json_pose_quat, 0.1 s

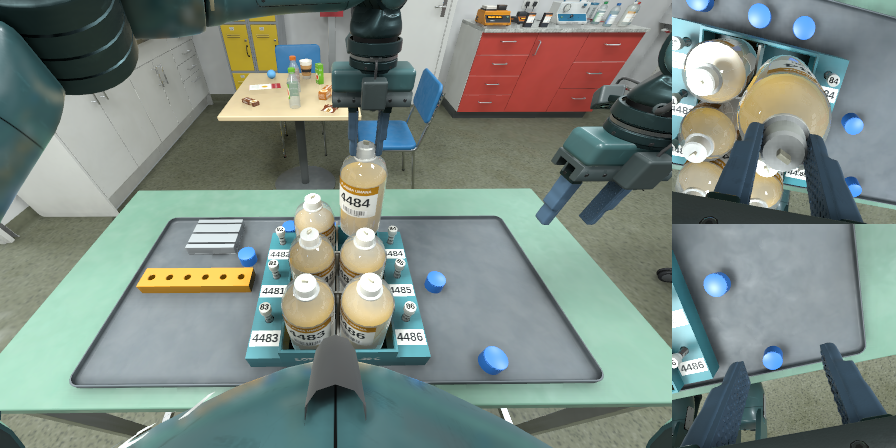R 386 -334 275, 0 0 -100, 0 -100 0, 54. L 513 -51 311, 0 0 -100, 1 -100 0, 31. Base. Head 0 45. Camera 112 0 530, 71 0 -71, 0 -100 0
{"right": {"position": [0.386, -0.334, 0.275], "rotation": [0.000, -1.000, -0.002, 0.002], "gripper": 0.054}, "left": {"position": [0.513, -0.051, 0.311], "rotation": [0.001, 1.000, 0.004, 0.000], "gripper": 0.031}, "base": [0.000, 0.000, 0.000], "head": [-0.001, 0.785]}

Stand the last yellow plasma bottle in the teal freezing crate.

{"right": {"position": [0.385, -0.334, 0.276], "rotation": [0.000, -1.000, -0.002, 0.001]}, "left": {"position": [0.512, -0.049, 0.301], "rotation": [0.000, 1.000, 0.004, -0.001], "gripper": 0.000}}
